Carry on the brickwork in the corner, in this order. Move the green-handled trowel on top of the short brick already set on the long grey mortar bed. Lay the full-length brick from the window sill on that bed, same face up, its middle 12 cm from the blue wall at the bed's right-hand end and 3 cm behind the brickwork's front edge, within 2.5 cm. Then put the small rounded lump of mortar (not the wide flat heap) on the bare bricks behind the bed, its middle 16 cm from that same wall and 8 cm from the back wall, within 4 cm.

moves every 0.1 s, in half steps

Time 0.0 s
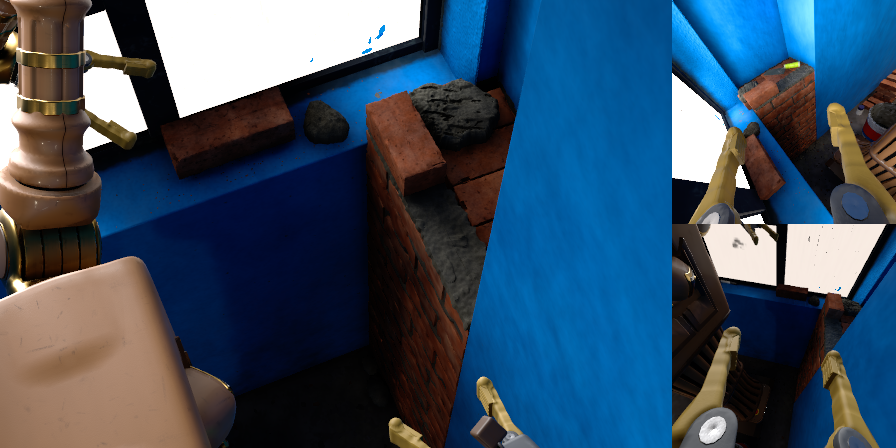C561 R522768335451542576587518546100e503683273 L431768438589544488486500401100e419684425

R496498498 L498498496
L511502505496496500500
L532506513490488499500
R496500498 L561512522480478500500
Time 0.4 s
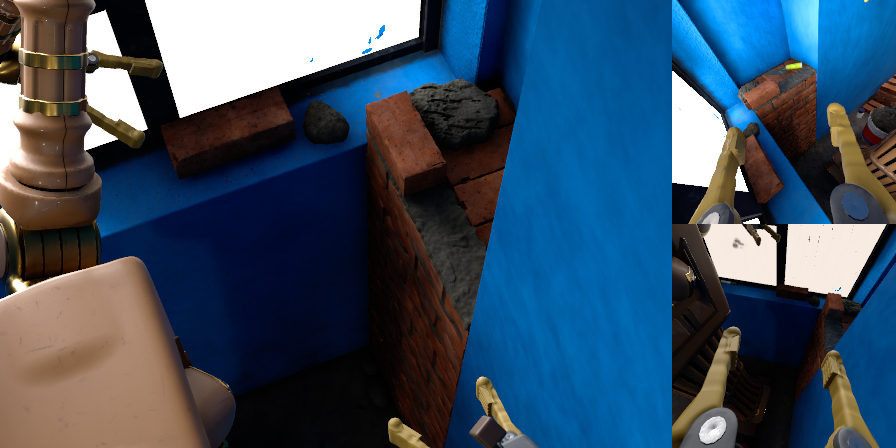C561 R522768335451542576587518546100e503683273 L435769440590543490490497401100e420684425

L584514529474470501500
L598516534470466501500e584504473
L604516535468464501500e585504469
L605518537468464499500e583506469
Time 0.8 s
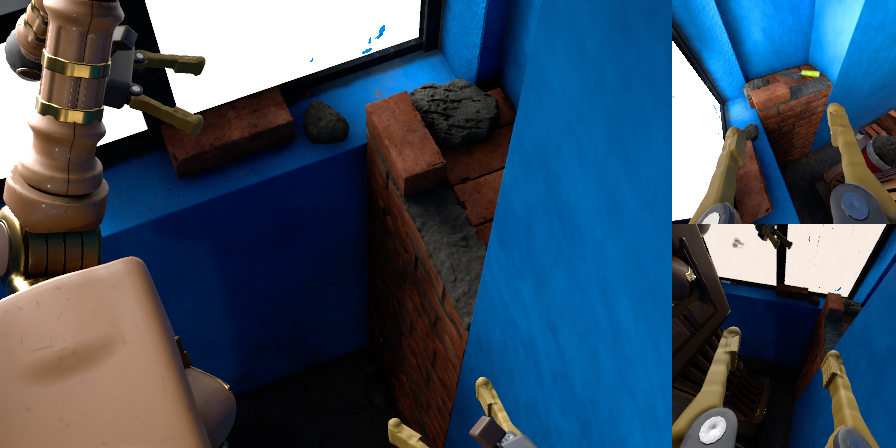C561 R522768335451542576587518546100e503683273 L452771445590543499509479403100e430685422

L605518537468464499500e577506466
L605518537468464499500e573506464
L605518537468462501500e570506462
L605516537468462501500e570508462
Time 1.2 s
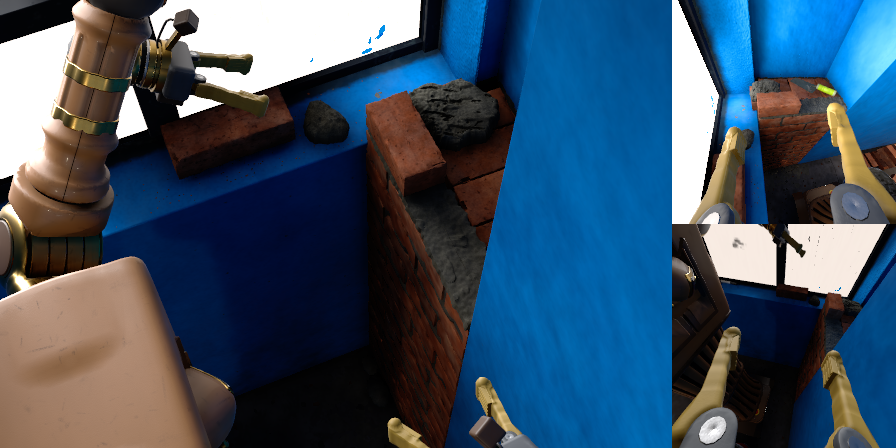C561 R522768335451542576587518546100e503683273 L470775452589544509528461412100e439685418

L605518537468462501500e569512464
L604518535468462499500e567516465
L606520535468462501500e565520465
L606520531468462501500e565522465
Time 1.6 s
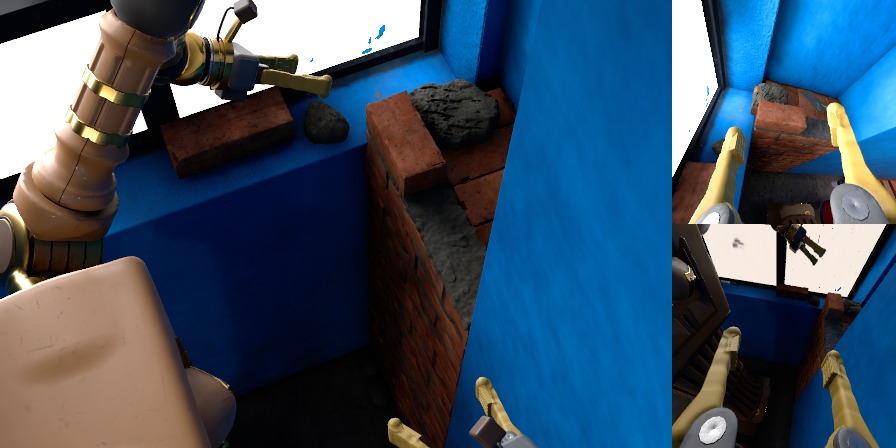C561 R522768335451542576587518546100e503683273 L488779458586548519545446429100e447686412

L609520526468464503500e565526465
L613524522468464505500e567530467
L614528516469464507495e567534467
L617530507469462509500e567538469
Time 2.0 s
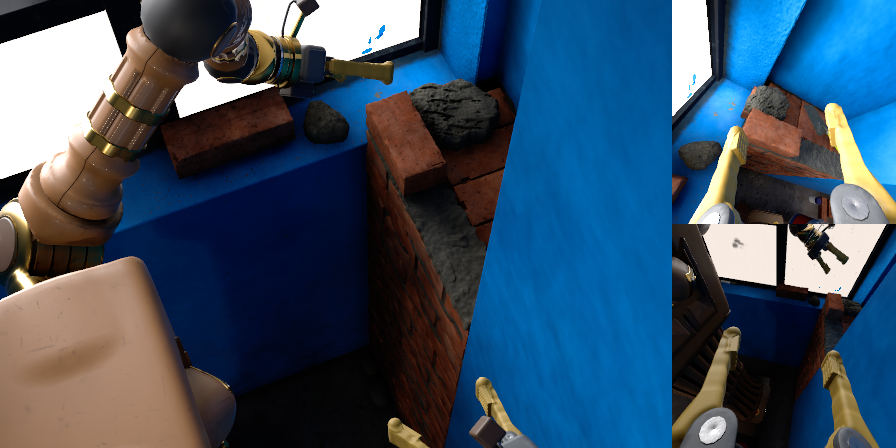C561 R522768335451542576587518546100e503683273 L508783462579555526560437451095e455688406

L620534495469464513494e565542471
L620538479472466517500
L618546461474472521494
L610550438479478526500
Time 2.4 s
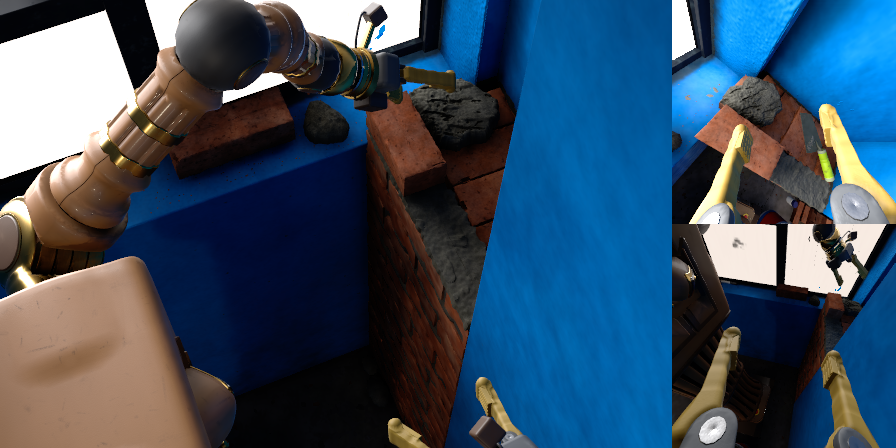C561 R522768335451542576587518546100e503683273 L528791458568567530573437474084e463692401

L596554417483486530493
L580554399488494534500
L564552386494502535493
L553548380498508534500
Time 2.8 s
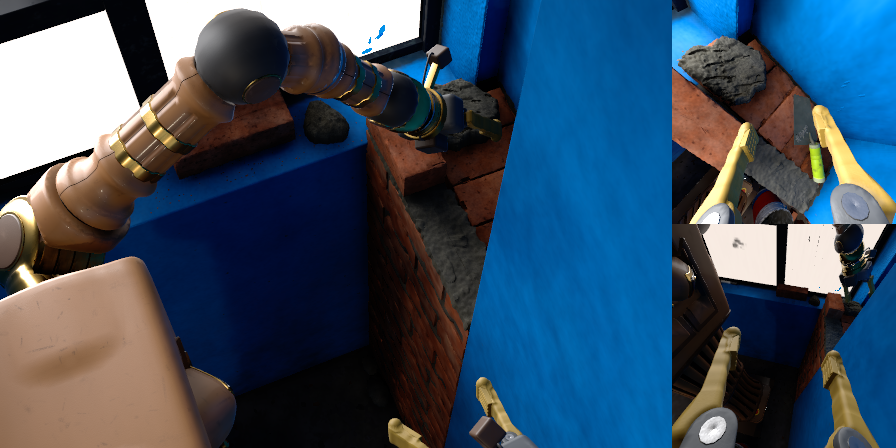C561 R522768335451542576587518546100e503683273 L543800443552581527585452481070e467696400

L545548376500510534494
L541548373498512534500
L539550373498512536496
L534544386497512532500
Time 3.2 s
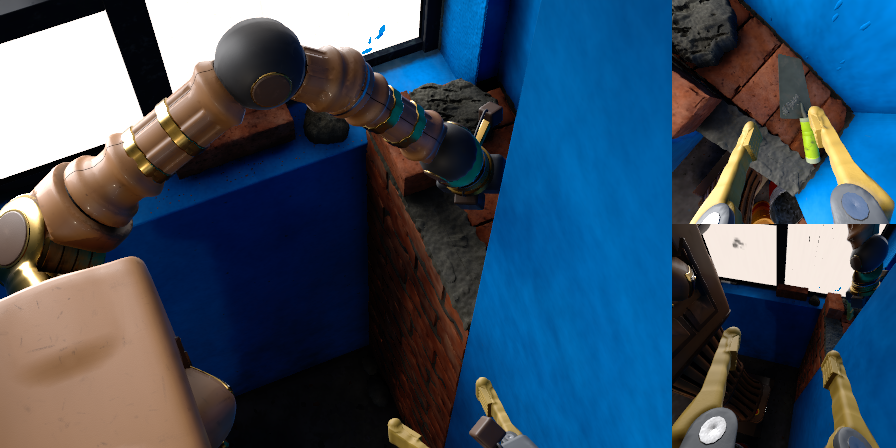C561 R522768335451542576587518546100e503683273 L551808423536590524592470476060e471703403

L526538405499510526500
L517524434498506516500
L506512461499504508500
hold
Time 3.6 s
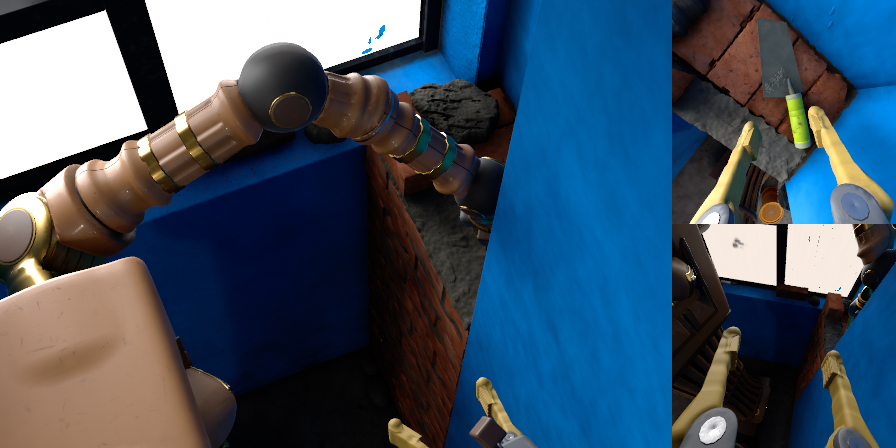C561 R522768334451542576587518546100e503683273 L554812412527594522594479473060e476710401

hold
hold
hold
hold
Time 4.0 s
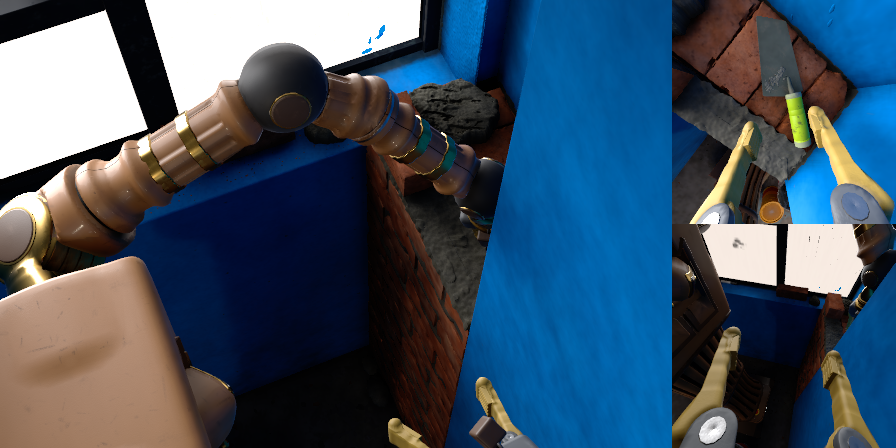C561 R522768335451542576587518546100e503683273 L554812412527594522594479473060e476711401

hold
L494496497
hold
hold
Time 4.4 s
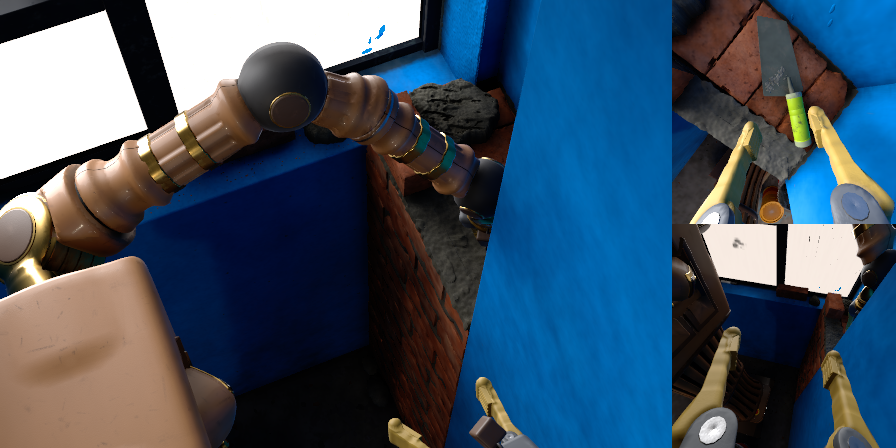C561 R522768335451542576587518546100e503683273 L554812412527594522594479473060e476710401

hold
L511522491502502500490
L527544485502504500486
L534564484
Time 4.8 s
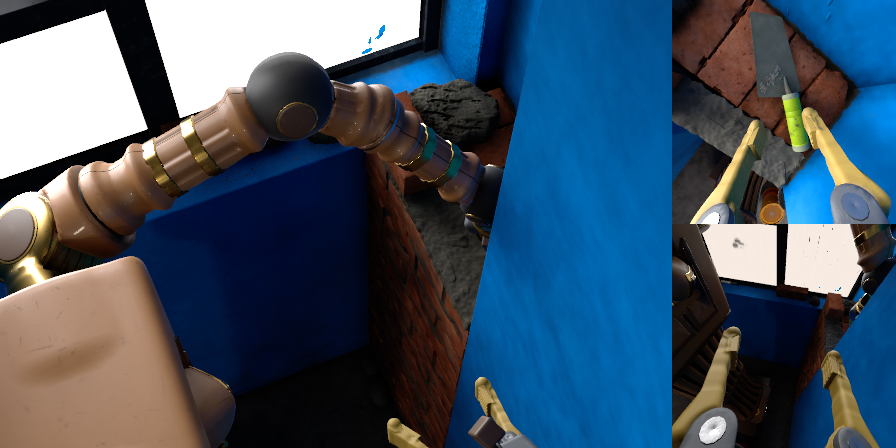C561 R522768335451542576587518546100e503683273 L557817411527594522594480471046e478714400

L531564491500504500500
L520556498
L510544503
L504526502
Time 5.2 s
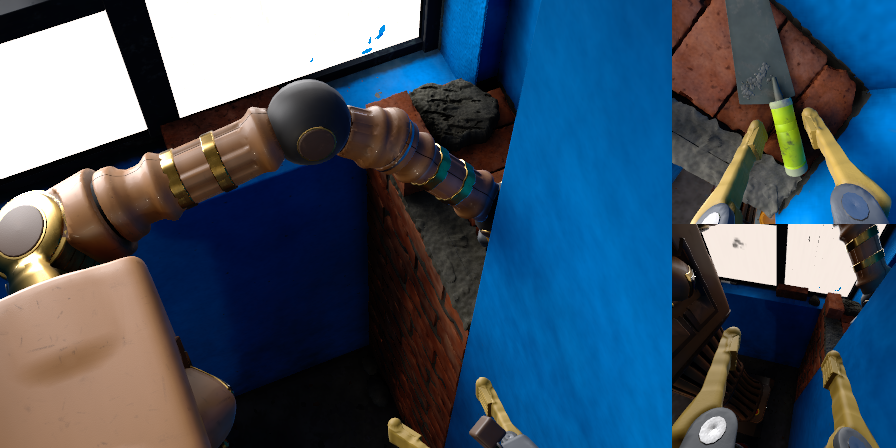C561 R522768335451542576587518546100e503683273 L561826411527594522593480471046e482725400

L500512500
hold
hold
hold
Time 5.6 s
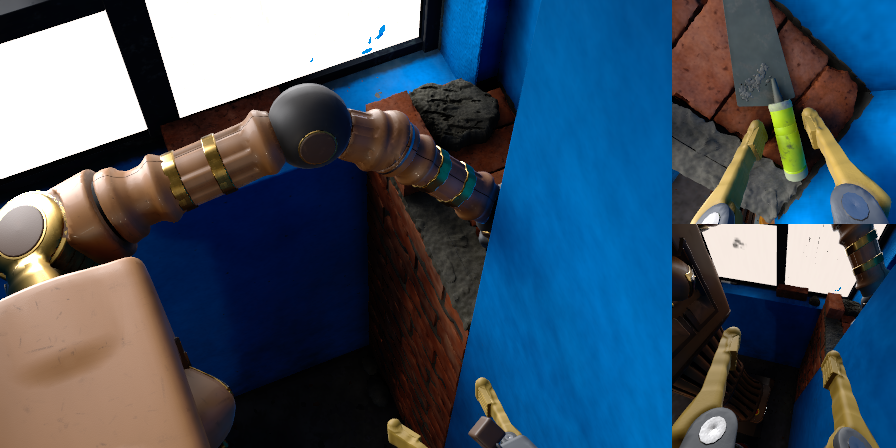C561 R522768334451542576587518546100e503683273 L561827412527594522594480471045e483727400

L496502496500502498469
hold
hold
hold
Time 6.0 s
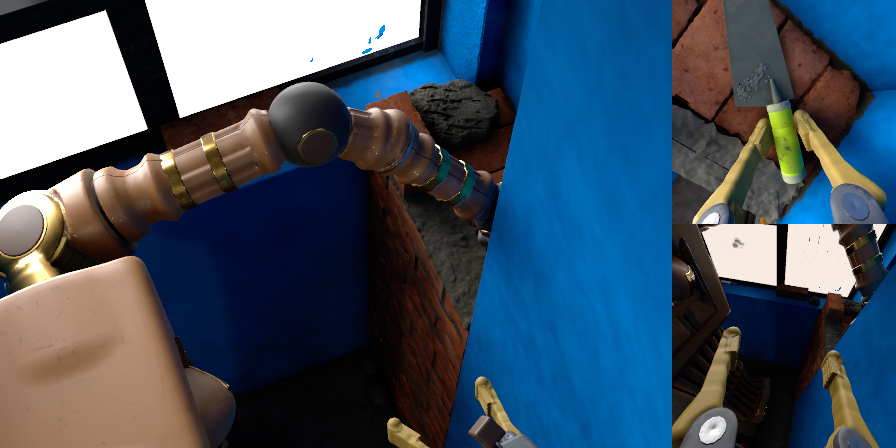C561 R522768335451542576587518546100e503683273 L561827412527594521593480470026e483727400

hold
hold
L493484495
L490460497e502508500
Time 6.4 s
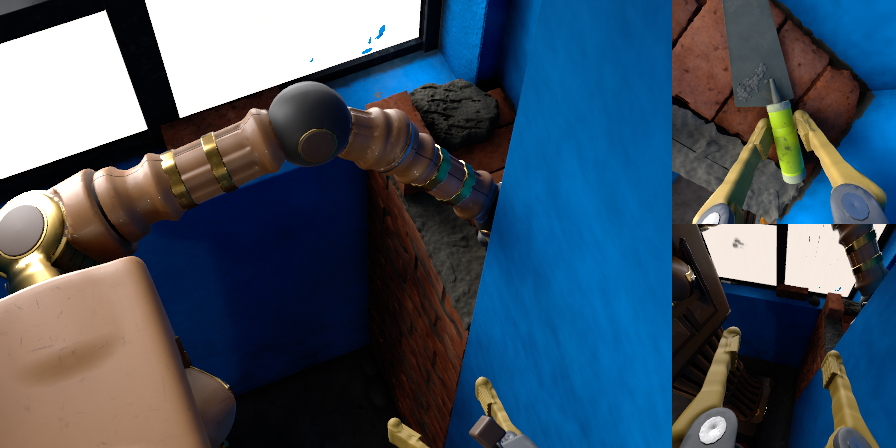C561 R522768335451542576587518546100e503683273 L561827412527594521593480470025e483727400

L482430502
L477404507
L474400505502500500500
L478412504
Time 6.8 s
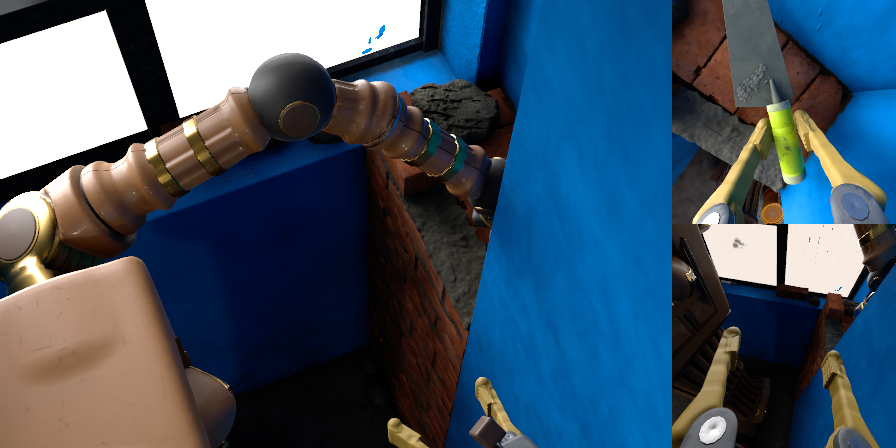C561 R522768335451542576587518546100e503683273 L558813413528594521593479470025e478715401

L482438502
L488464501
hold
hold
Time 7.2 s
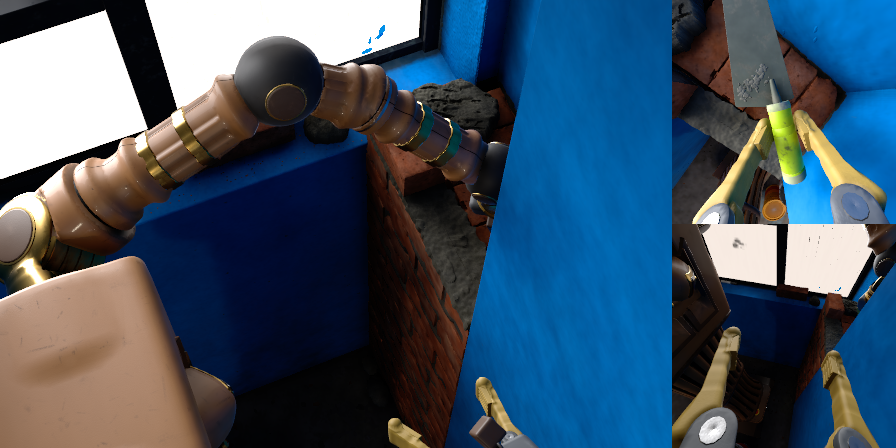C561 R522768335451542576587518546100e503683273 L557807414527594521593480470025e475710402

hold
L474496517502498498500
L450496540502496498500
L425494565502492498500
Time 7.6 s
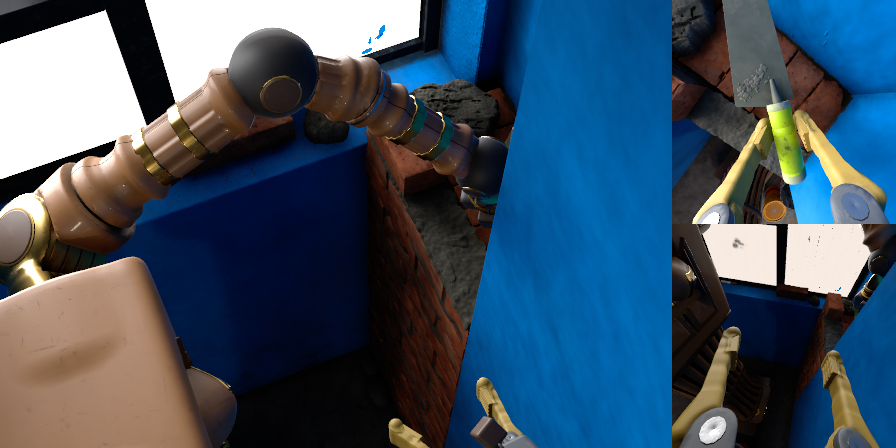C561 R522768334451542576587518546100e503683273 L553807418528594522594479471025e474708404

L410494580502490500500
L401494587502490502500
L397496588502490502500
L397496588502490500500e462500554
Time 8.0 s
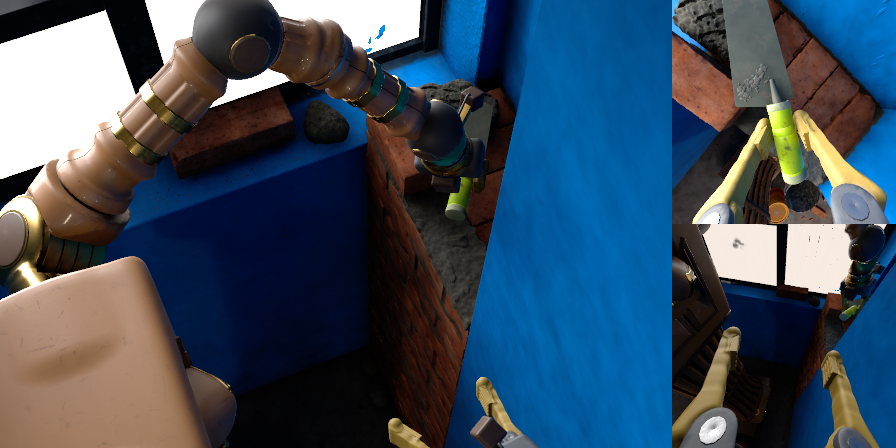C561 R522768335451542576587518546100e503683273 L537806432526594524595479477025e465702411

L397496588500490500500e460504555
L401498587500490500500
L406502583502490502500
L425514566502492502500
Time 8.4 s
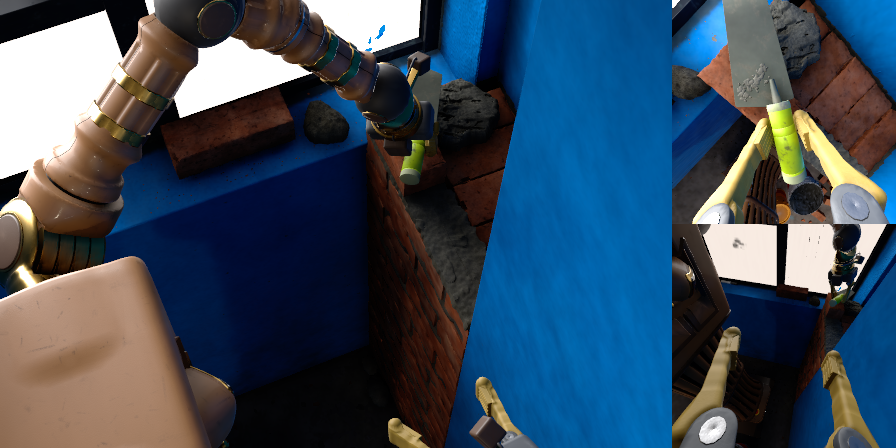C561 R522768335451542576587518546100e503683273 L521807447525594525596479483025e455697419

L447524548
L469530531502498500500
L482532520
L491522509
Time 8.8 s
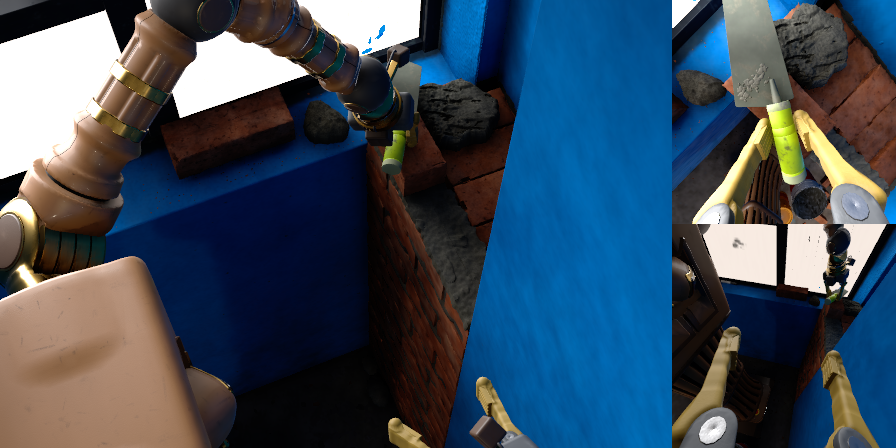C561 R522768335451542576587518546100e503683273 L516812453524594525597480484025e453699423

hold
hold
hold
hold
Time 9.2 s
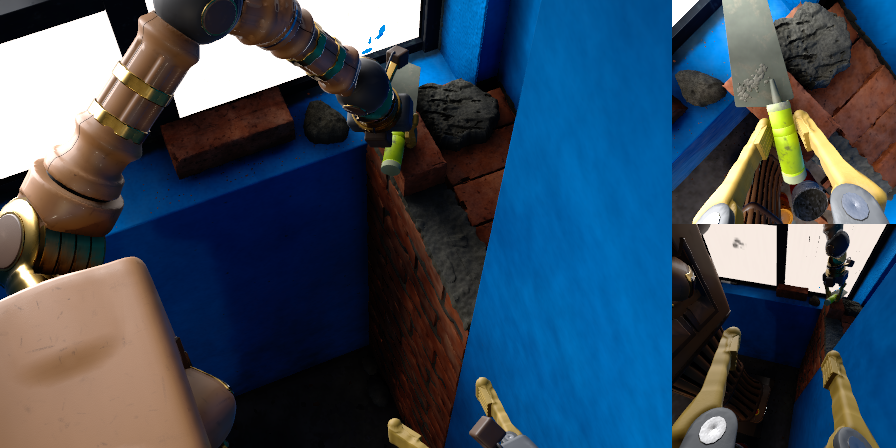C561 R522768335451542576587518546100e503683273 L516813454524594525597480484025e454700422

L496502498500500500522
hold
hold
hold
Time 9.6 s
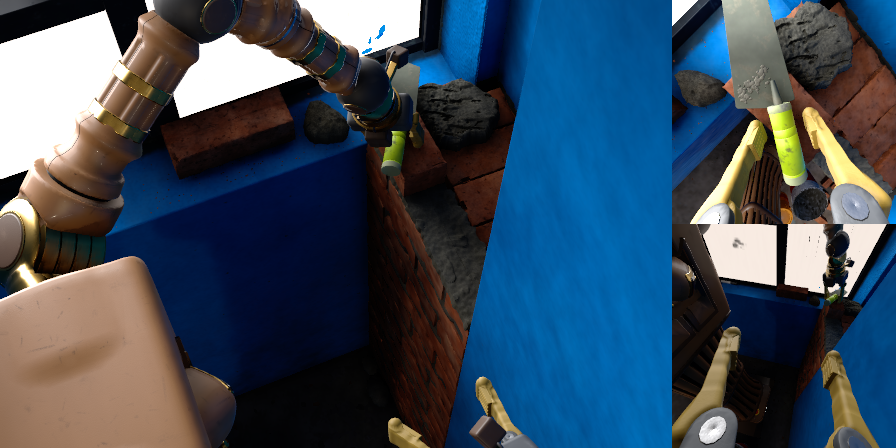C561 R522768335451542576587518546100e503683273 L516813454524594525597480484047e454701423

hold
hold
hold
hold
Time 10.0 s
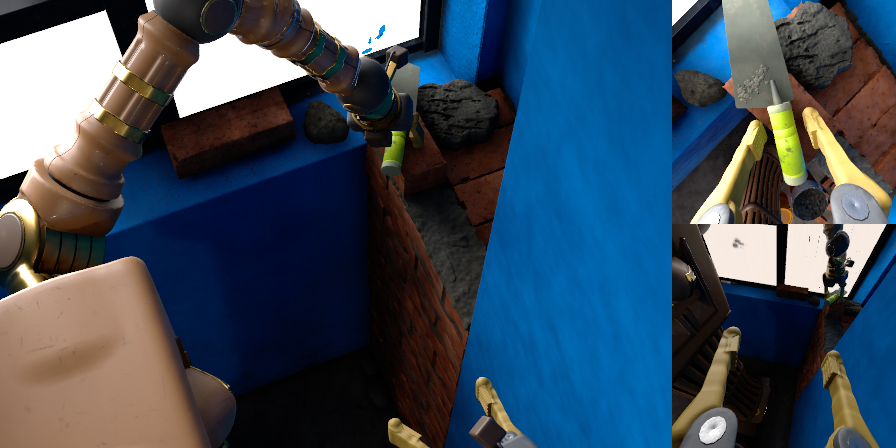C561 R522768335451542576587518546100e503683273 L516813454524594525597480484047e454701423

L497500494
hold
hold
hold
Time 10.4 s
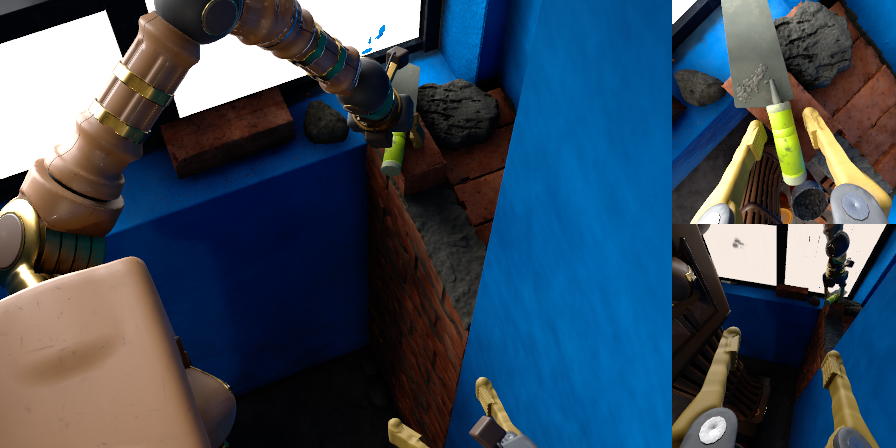C561 R522768335451542576587518546100e503683273 L516813454524594525597480484047e454701423

hold
L485464488502502500513
L472434479502506500518
L451422477504518498500
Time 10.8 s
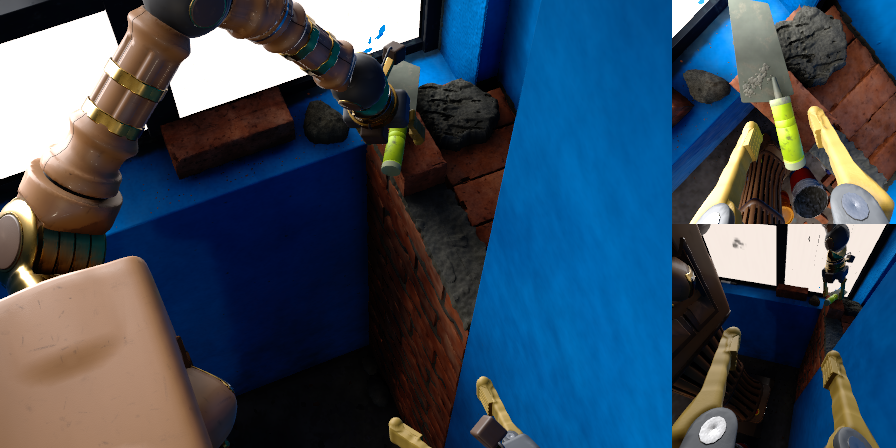C561 R522768335451542576587518546100e503683273 L514807452524594525596480483065e451697422

L432436483506532499500
L421464491508542499500
L419484497510548499500e450492523
L419498497508550499500e457500527
